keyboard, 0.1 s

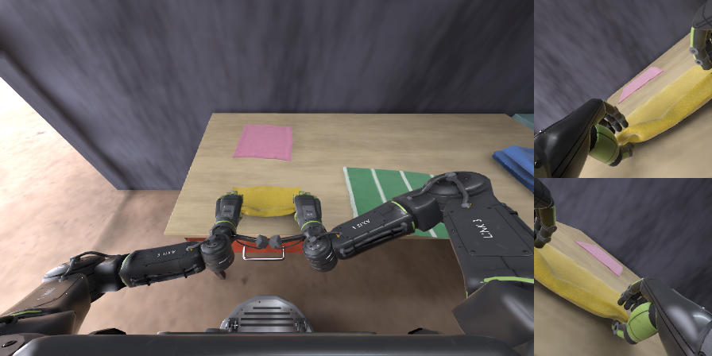R 105 534 329, 0 86 50, -1 -50 86, 28, tips 15 26 124, 21 68 126, 4 68 125, -13 68 122, -27 70 109. L -97 533 329, 0 87 50, -1 50 -87, 27, tips 15 -26 124, 21 -68 125, 4 -68 125, -13 -68 122, -27 -70 109. Base. Head 0 49. Camera 1361, 0 75 66, 100 0 0

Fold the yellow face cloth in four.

R> d1 r2 s4 k1 x1 L> r2 s4 k1
